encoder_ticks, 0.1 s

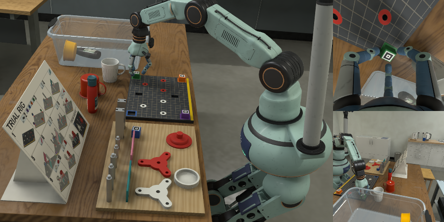R joints 41 57 53 10 62 -46, 485 -441 47, 4 1 -100, 100 1 4, 47, tips 0 -31 146, 27 16 147, -28 16 146. Torso joints 204. Base. Camera 416 1236 862, -5 -85 -52, -100 0 8
2519,2695,2648,2161,2753,1520,47,0,-31,146,27,16,147,-28,16,146,204,0,0,2048

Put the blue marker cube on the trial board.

2503,2628,2731,2160,2734,1534,47,0,-32,146,27,16,147,-28,16,146,204,0,0,2048
